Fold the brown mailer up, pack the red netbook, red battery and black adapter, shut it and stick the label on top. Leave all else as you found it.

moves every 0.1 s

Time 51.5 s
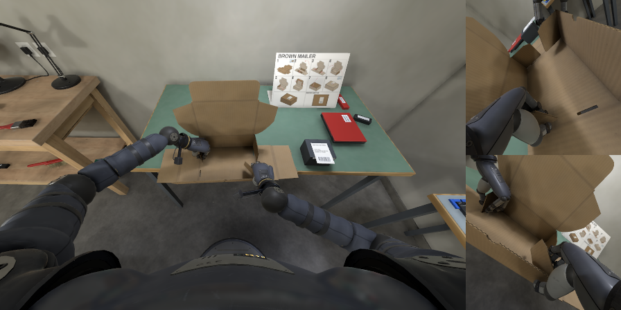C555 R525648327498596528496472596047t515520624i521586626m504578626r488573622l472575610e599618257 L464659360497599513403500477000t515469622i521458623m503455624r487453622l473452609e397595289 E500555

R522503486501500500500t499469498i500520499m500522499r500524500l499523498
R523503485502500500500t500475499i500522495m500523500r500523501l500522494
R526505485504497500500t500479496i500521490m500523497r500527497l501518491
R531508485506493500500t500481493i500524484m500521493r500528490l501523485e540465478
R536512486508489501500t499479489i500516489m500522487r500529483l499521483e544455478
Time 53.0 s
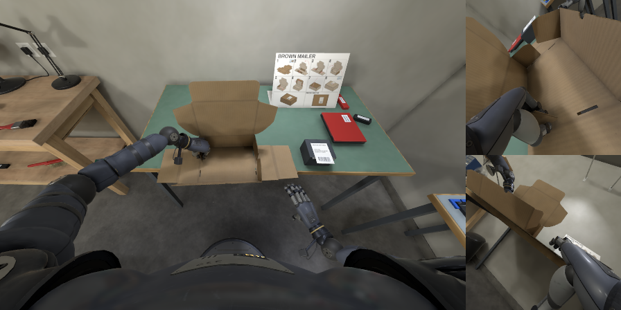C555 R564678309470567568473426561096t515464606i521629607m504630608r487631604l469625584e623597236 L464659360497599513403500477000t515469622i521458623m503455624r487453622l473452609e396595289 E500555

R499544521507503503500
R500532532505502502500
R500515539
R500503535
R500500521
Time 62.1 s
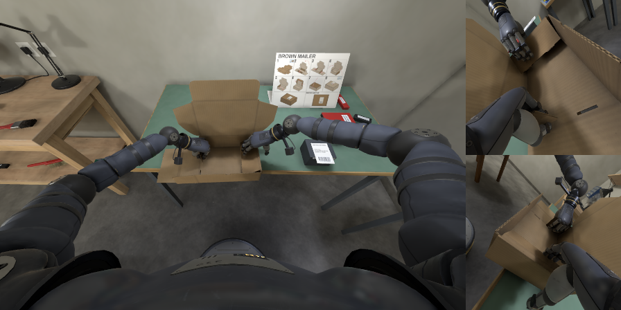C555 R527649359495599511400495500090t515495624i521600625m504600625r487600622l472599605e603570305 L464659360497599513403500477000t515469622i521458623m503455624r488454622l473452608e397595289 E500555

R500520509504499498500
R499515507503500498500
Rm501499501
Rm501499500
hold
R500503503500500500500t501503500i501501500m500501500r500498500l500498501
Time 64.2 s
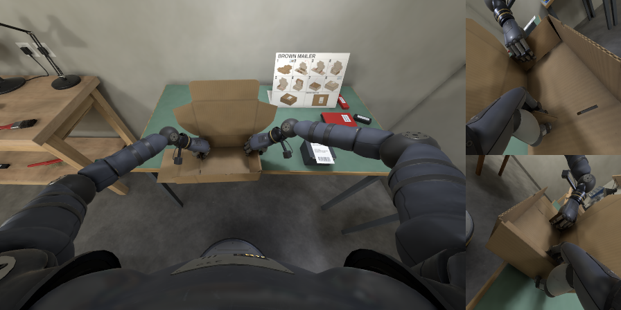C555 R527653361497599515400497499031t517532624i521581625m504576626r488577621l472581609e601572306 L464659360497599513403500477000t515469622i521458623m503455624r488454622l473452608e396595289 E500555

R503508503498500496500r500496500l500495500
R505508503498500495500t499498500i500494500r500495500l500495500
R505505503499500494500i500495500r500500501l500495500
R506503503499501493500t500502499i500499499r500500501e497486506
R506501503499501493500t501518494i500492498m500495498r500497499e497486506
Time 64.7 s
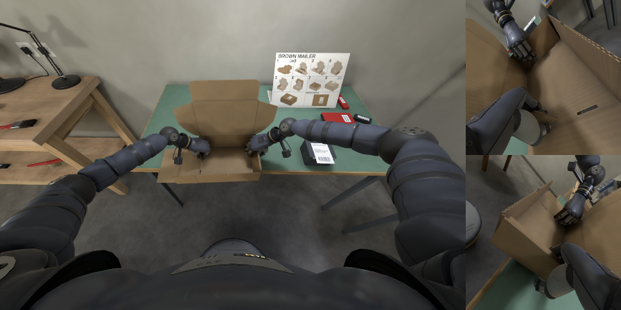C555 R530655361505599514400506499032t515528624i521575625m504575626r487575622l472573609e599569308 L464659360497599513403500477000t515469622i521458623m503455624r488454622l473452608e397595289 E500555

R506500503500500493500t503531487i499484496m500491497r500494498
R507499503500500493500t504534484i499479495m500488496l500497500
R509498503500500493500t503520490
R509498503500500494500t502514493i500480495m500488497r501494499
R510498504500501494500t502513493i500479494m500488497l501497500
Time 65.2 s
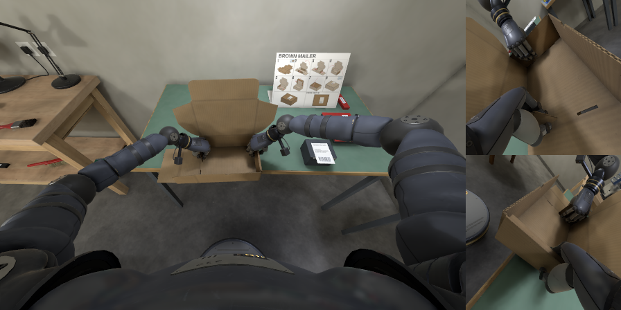C555 R532653361516598514401517499006t517551617i521572625m504572625r487572621l472571609e598564310 L465659360498599513403501477000t515469622i521458623m503455624r487454622l473452608e397595289 E500555

R510499505500501495500i500478494m500487497
R509500504t502514492r500494499
Rt502516491i499479494r500495499
Rm500488496l500498500
Rt502515491
R506503503503501503500t501509495i499483496m500490497r500496499 Lt502480494i499509495m502505497r501503498
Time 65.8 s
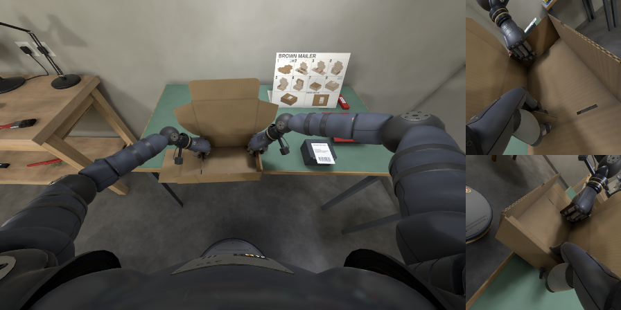C555 R533652360519597514402520498005t517552618i521572625m504572625r488572621l472570609e597562311 L466659360498599513403501477000t515469622i521457623m503455624r487453622l473452609e397595289 E500555

R503505502508500508500t501504498i499486497m500491498r500497499 Lt502483495i499507496r501502499
R500506502511500511500t500501499i499488497m500493498 Lt502486497i499506497m501504498
R497507502512500512500t500501500i500491498m500494499r500498500 Lt502488497
R495507502512500511500r500500501 L495515499498498501500i501506498m500504498
R494508501511500510500i500495499m500498499r500499500 L496510501498497500500t502490498r500502499
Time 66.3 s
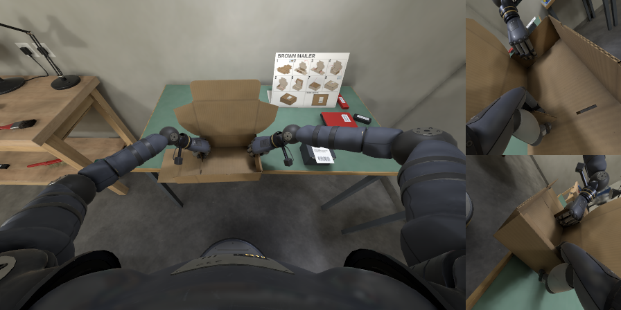C555 R531655361502595532400502500006t516547620i521567624m504568625r488570621l473568609e605569304 L464659360497599513403500476000t514469622i518457623m503454625r488452622l472451609e396595289 E500555

R494511501508500506500i500497500m500499500l500499500 L497504502499497500500i501505498m501503498
R494514501505500503500t502506497r500498500e498509498 L498498503500496500500
R495518500503499501500t502506498i500500501m500498500r500499500l500499500 L498497504i501504498l500500501
R498521498503499500500t501505498i500497499 Lm501503499
R500522497r500499500l500499500 L501500503t501489497l500501500
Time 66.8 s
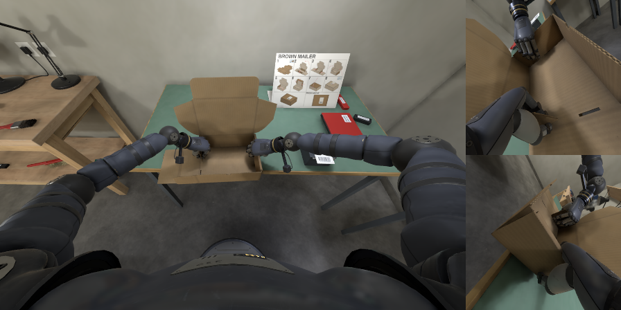C555 R529657362496591541400496501008t516542622i521564625m504566624r488569621l473567609e607572302 L465658361496599512404500472000t515470623i520458623m504454625r487452622l472450610e397594289 E500555

R501522497t501506498 L502501503i500502499l501501499
R502521497l500499500
Rr500499500
Rl500499500
Rm500499500
Rr500499500
Rl500499500 L501503504
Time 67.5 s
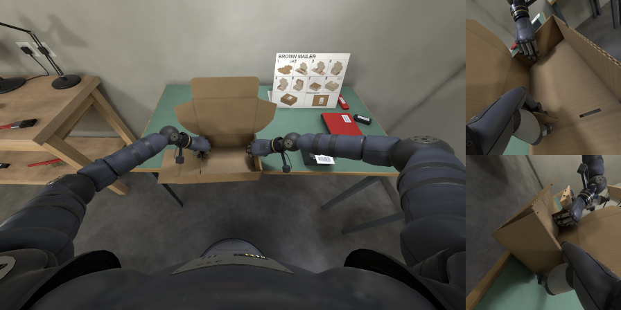C555 R529657362497592540400496501008t515541622i521562623m504565624r488567621l473566609e606572302 L465658361496599512404500472000t515470623i521458623m505455625r487453622l473451609e397594289 E500555

L501503505
Rr500499500
hold
hold
R502515498t502506499i500500501m500501500 L499501503t500492498m500502499
R501510499503498499500t501492504i500510504m500510502r500510502l499510501 L498500503500499500500t500498500i500501500m500501500r500501500
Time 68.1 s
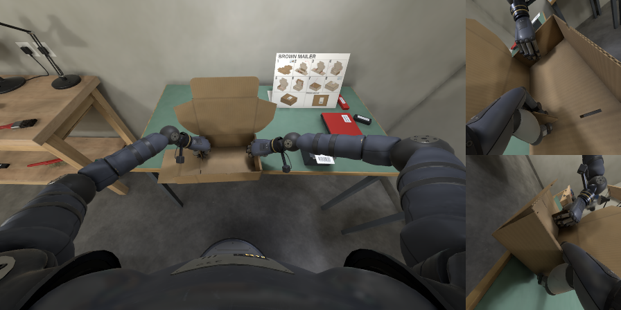C555 R529657362497592540400496501008t514541622i521563624m504565624r488566621l473565609e606572302 L465658361496599512404500472000t515471623i521458623m505455625r488453622l473451609e397595290 E500555

R500505499503497500500t501470505i500527504m500524503r500524502l498525499 L498500502t500501500i500499501m500499500r500499500l500499500
R499500500t500456502i500533501m500530502r500533500l499533495 L498497501500499500500t500502500i500497501m500497500r500498500l500498500
R499495500t500461498i500525498r500523499l500521496 L498487501501499500500t500502500i500496502m500496500r500495500
R498487500501499500500t500477497i500515498m500515498r500514498l502510496 L498475501503499500500t500503500i501494502m500494500r500495500l499496500
R497472498497499499500m500508498l501505498 L498461502504499501500t500511500i501478503m500479502r500482500l499475500
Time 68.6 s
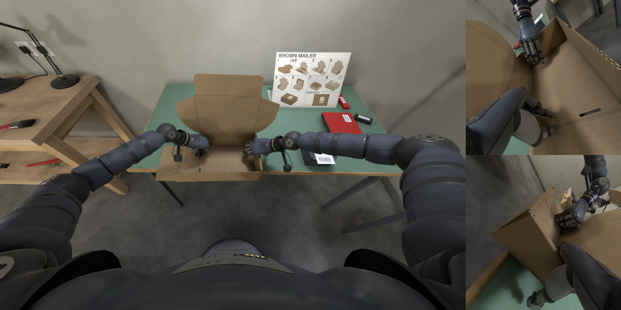C555 R528654361496591541400497498089t515495625i521599626m504598627r488600622l472598606e607570301 L464652360496599514405500470008t515476624i521454624m505451625r487448622l473448609e394592287 E500555

R497459495492499499500e505471504 L498453502505499502500t501521500i501471502m500470502r500478500l502468498
R498451493487500498500 L500455499504497501500t501528499i500465500m500472500r500470499l502473500
R496451493483500497500 L503465494501493499500t500522500i499475500m500477499r501477500l501480498
R478466496484501498500 L505479488497488498500t499521497i499471499m500476499r500473500l498483496
R458485500485503499500e466493525 L506491483493484497500t501512497m500480499r500481500l499487496e494496495
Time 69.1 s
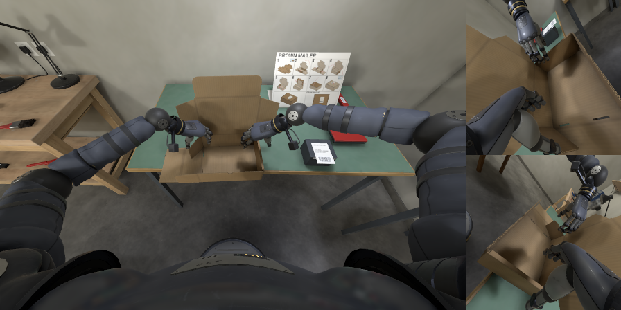C555 R526633357499598521400500498096t515492624i521602625m504602625r488602622l473600605e606556305 L464632360494598518407501463077t515506624i521414627m504414626r488414622l473410608e388585287 E500555

R446496502486504500500e457498527 L504496481492483495500t500505499r500487499
R447501503488504500500e455503524 L501496481492483495500t500498501i500497499r500495499l500496498
R461516502492503500500e462513517 L499497479492482496500t499495502l500497499
R478532501495502500500e472522509 L498497478492482496500
R493546500e482531502 L494500480494482498500
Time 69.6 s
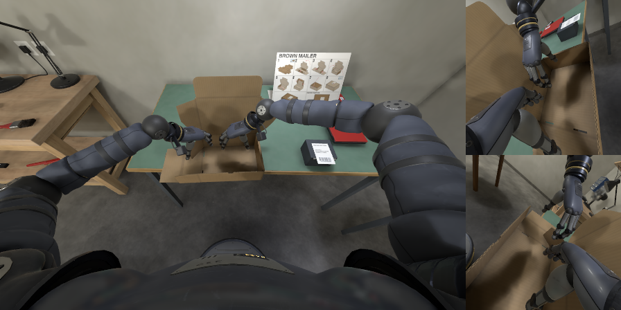C555 R503635357501600500400501504096t515492624i521602625m504602625r488602622l473600605e586561315 L466630348498600503424501435096t515511623i521397625m504397625r487397622l472398604e385586282 E500555

R499550501e486534498 L489501484496481500500
R501547501e489531496 L485504485497480501500
R502538501e491525495 L483504485497480501500
R503529500e494520495 L483505484497481501500
R503523500e495515496 L484504484498481502500
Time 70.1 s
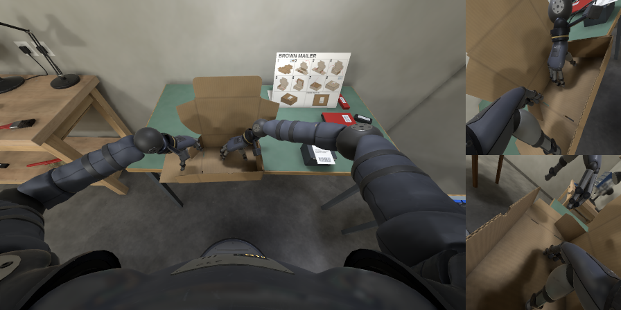C555 R502659358500600499400500504095t515492624i521602625m504601625r488602622l473600605e580576314 L457631339499600495454495411096t515510624i521397625m504397625r487397622l473399604e380586274 E500555

R504518499 L484504483497481502500
L482505485497480501500
L481506486497480501500
Rm499502502 L483505486497482501500
L490503491498489501500
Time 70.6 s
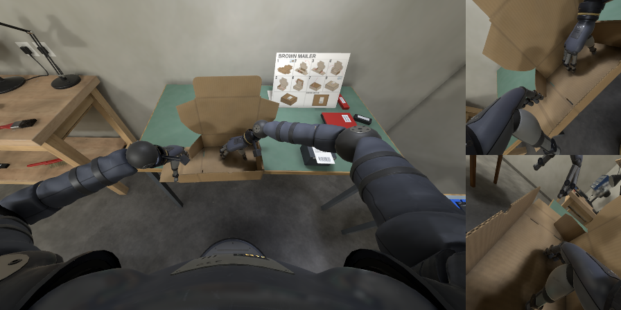C555 R502659359498600501400498504096t515490624i521602625m505601624r488602622l473600605e579577314 L448633329500600491489491401096t515509624i521397625m504397625r487397622l473399604e376586268 E500555

Rm498503503
Rt500502500 L500502503
L501502504499500500500
L500505504498500500500
Rt500502501m498503502 L501521507496499500500
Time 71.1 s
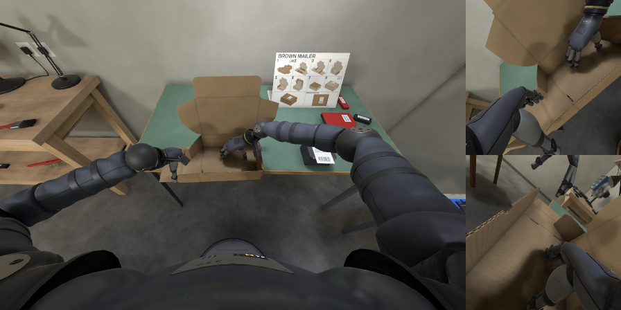C555 R502659359497600501400497504096t515491623i521602625m505602625r488602622l473600605e579577315 L447634329499599490492490401096t515509624i521397625m504397625r487397622l473399604e376586268 E500555

L502539510493497501500
L502546513492495501500
L500541517494493500500
Rt500502500m497504502 L496528524496489500500
L494515532499486500500
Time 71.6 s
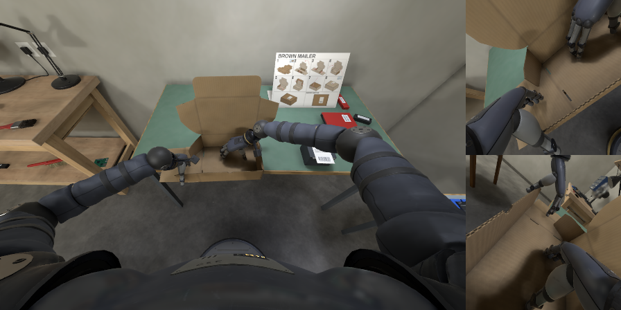C555 R502659359497600501400497504096t515491624i521602625m505602625r488602622l473600605e580577314 L448652333500598479501479402096t515510624i521397625m504397625r487397622l473399604e383595272 E500555

L496506541500487500500
L502503544500491500500e521505525
L515499539503495501500e523505525
L528496530506498501500e525507521
Rm497504501 L536493519509504501500t501499500e522508515
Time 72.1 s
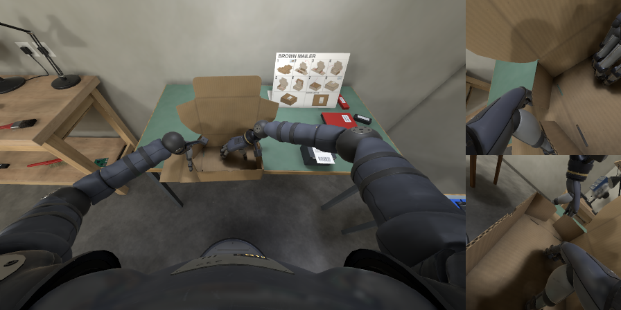C555 R502659359497600501400497504096t515491624i521602625m504602626r488602622l473600604e580577314 L451653352503598482518482403096t514510624i521397625m504397625r487397622l473399604e395599283 E500555

Rt500503500m497505501 L536491511510509501500e516505510
Rt500504500 L523494506506507501500t501499500
Rt501505501 L508499504502503501500t501500500
hold
Lt501501500
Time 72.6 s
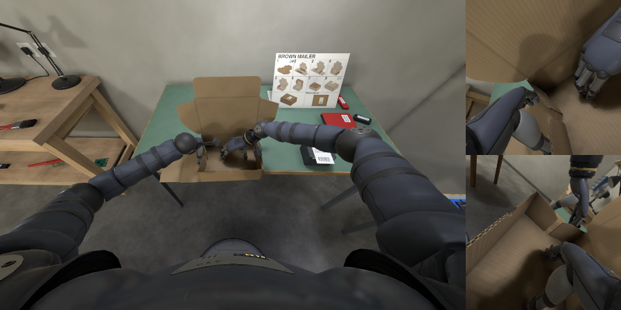C555 R502659359497600501400497504096t515491623i521602625m504603625r488602622l473600604e580577315 L462650356500600493510493401096t515509624i521397625m504397625r487397622l473399604e400601286 E500555

L501502503t501503499i500498499m500497500r500498500l499497498
L506502502501501500500t501512495i500488495m500489496r500489496l499489493
Rm496504501 L511502502502502500500t501520489i500481489m500481490r500483491l500485489
L513502502502502500500t501528479i501470478m500481487r500477484l497479482
L514502503502502500500t500524476i501475477
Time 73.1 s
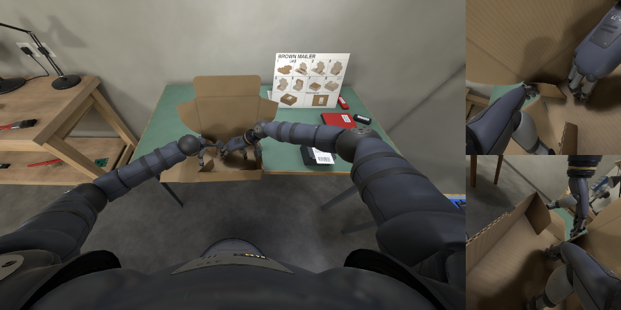C555 R502659359497600501400497504096t515492623i521602625m504603625r488602622l473600604e580577314 L466650356500600495508495400096t514528614i519380615m504380616r487379613l472385594e401602287 E500555

L515503503503502500500t500515481i502480480m500490492r500490492
L514504503503502500500t501508486i502488487l499496495
Rt501504501 L513505502t505507488i503493493
L512505503501501500500t508508489i504494496
L512504503t510508489i505496498
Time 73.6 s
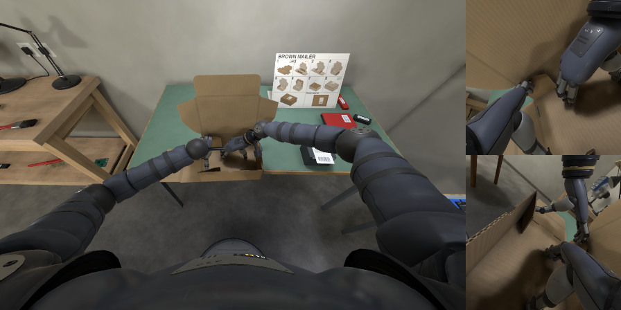C555 R502659360497600501400497504096t515492623i521602625m504603625r488602622l473600604e580577315 L473651355500600500505500400096t509536605i519365600m504370608r487369605l470376584e406605288 E500555

L511503502t511508489i505497500
L510503502t510508489i505498501
L509503501t509508489i505499501
L505502502t508508490i504500502
Rm497504501 Li502502502
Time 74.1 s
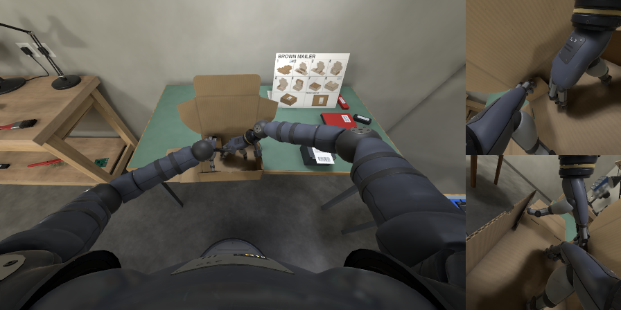C555 R502659359497600501400497504096t515492623i521602625m504603625r488602622l473600604e580577314 L477651354500600500505500400096t515537605i523365603m504370608r487369605l470376584e409606288 E500555

Rt502504501 Lt507507490i501502503
Li500503502
Li499503502
Lt504506491i498502501
Rm497503501 Li498501501
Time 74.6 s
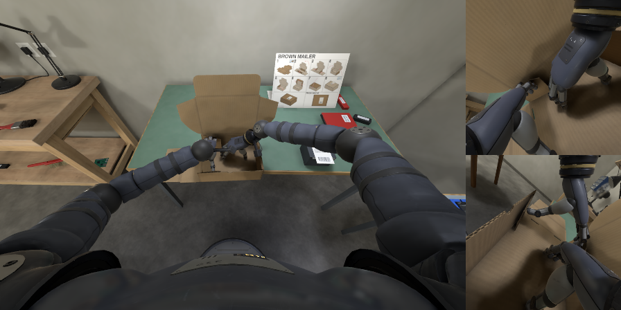C555 R502659359497600501400497504096t515492623i521602625m504603625r488602622l473600604e579577314 L477651354500600500505500400096t517537605i523370607m504370608r487369605l470376584e409606288 E500555

Lt503506492
Li499501500
L499501502i499500500
L494495502t502506493i499500500
L488485502500500500500
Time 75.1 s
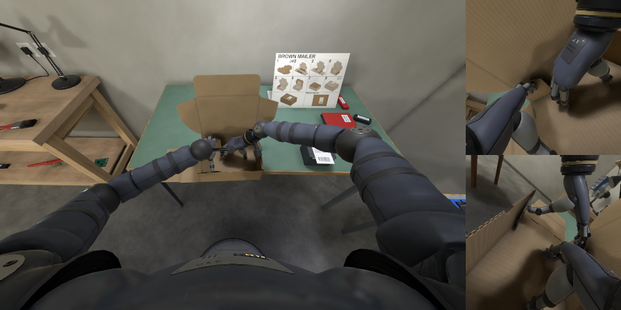C555 R502659359497600501400497504096t515492623i521602625m504603625r488602622l473600604e579577314 L476649354500600500505500400096t518538605i521371608m504370608r487369605l470376584e408606288 E500555

L482472500502500500500t501505494e480487500
L478466496505501500500t500505494i499499499
L471478484509504499500t499504495
L465495472513507499500t498501500i500499500
L462506464516509499500t498499501i501500500
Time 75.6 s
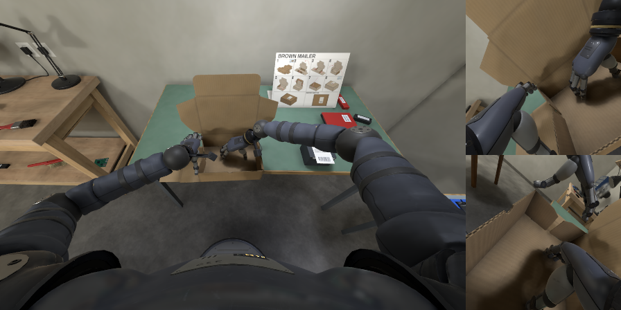C555 R502659359498600501400498504096t515492623i521602625m504603625r488602622l473600604e579577315 L461638345501599517498517401096t517538605i520370607m504370608r487369605l470376584e391599278 E500555

L462510463516510499500t498499501
Rm498503501 L462511463516510498500
L463512464516510498500e462462445
L468519465515508498500e474468454
L474528467514505498500e487482463
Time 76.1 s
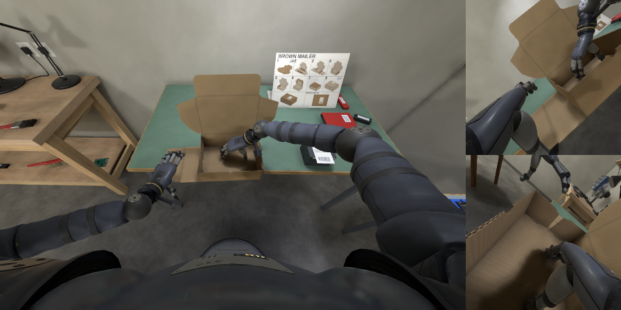C555 R502659359498600501400498504096t515491623i521602625m504603625r488602622l473600604e580577315 L443644326509589545484546413096t515537606i521370607m504370608r487369605l470376584e370584249 E500555

Rm497503501 L478534468513503498500
L481537468513503497500
L482539468514502497500
Rm497503502 L483540468514501497500
L487544476513499497500
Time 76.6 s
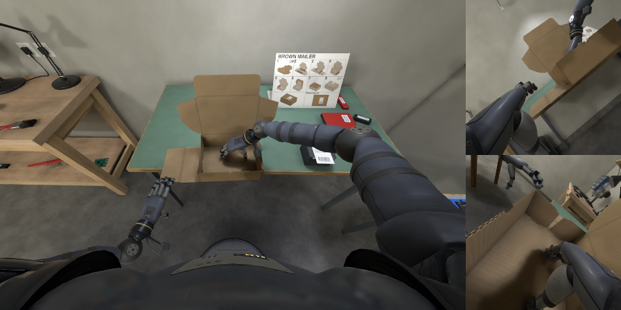C555 R502659359498600501400498504096t515492623i521602625m504603625r488602622l473600604e579577315 L433664308514574566484567428096t515537606i521370607m504370608r487369605l470376584e371587235 E500555

L493551488511496497500
L497555500509494498500
L497553509507493499500
L497541522505495499500
L497525536503498500500
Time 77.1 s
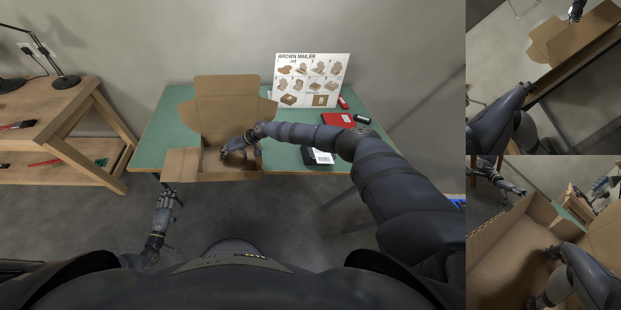C555 R502659359497600501400497504096t515492623i521602625m504603625r488602622l473600604e579577315 L432686310511563577492578438096t515537606i521370607m504370608r487369605l470376584e388610234 E500555

L496511544
L496503543
L497500529
Rm497503501 L498501513
L499502503500500500500
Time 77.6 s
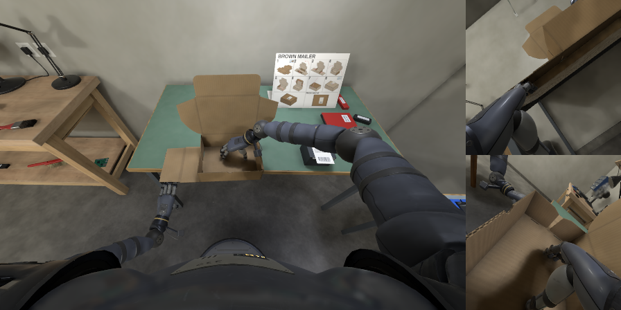C555 R502659359497600501400497504096t515492623i521602625m504603625r488602622l473600604e579577314 L431688325510562578492578438096t515537606i521370607m504370608r487369605l470376584e392613242 E500555

hold
hold
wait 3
L498502502
hold
Rm497502501
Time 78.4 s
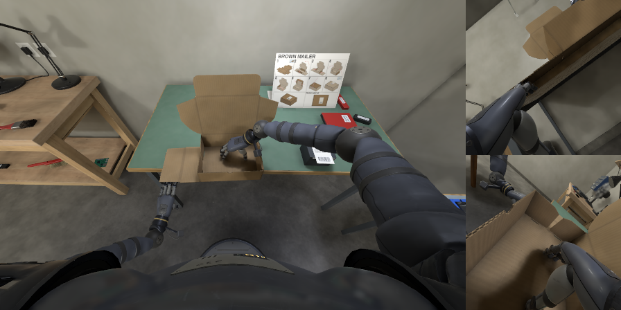C555 R502659359498600501400498504096t515491623i521602625m504603625r488602622l473600604e579577315 L430688325510562578492579439096t515537606i521370607m504370608r487369605l470376584e392613242 E500555

hold
hold
Rm497502502 L499482501499501500500t500495506i500507506m500507506r500507506l502506507
L497462500499502500500t500488510i500512510m500512510r500512510l502511511
L495453500500502500500t500488509i500512509m500512509r500513510l502511511e467467495
L496454501500502500500t500490506i500512508m499512508r500513509l501511509
